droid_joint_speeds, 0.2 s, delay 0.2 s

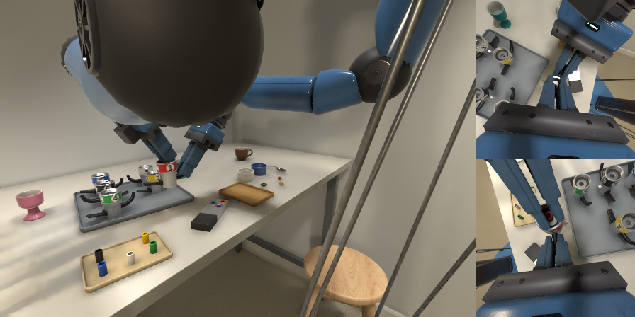R joints -20 9 83 33 -79 110, 478 53 113, 4 59 -81, 100 -6 0, 10. L joints 0 2 100 34 -91 110, 480 92 156, 15 -56 -82, -96 -28 1, 11. Torso joints 805. Camera -7 281 275, 75 -61 -25, -63 -78 0

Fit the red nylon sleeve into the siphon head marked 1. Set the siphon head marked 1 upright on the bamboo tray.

[0.00, 0.00, 0.00, 0.00, 0.00, 0.00, 1.00, 0.00, 0.01, 0.05, 0.00, -0.05, 0.03, 0.72, 0.000]
